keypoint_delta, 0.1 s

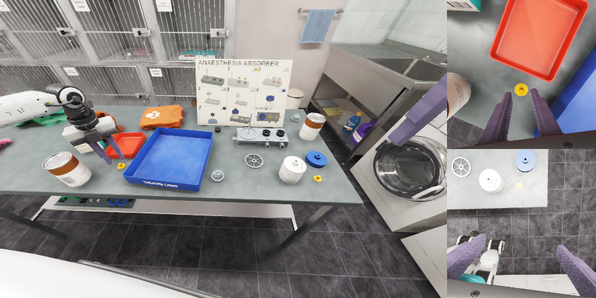R 371 167 181, 0 100 0, 98 0 -21, 128. L -433 451 392, 0 100 0, 84 0 54, 34. Base. Camera 503, 0 71 70, 100 0 0

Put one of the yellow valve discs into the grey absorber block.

R500500500 L501505500
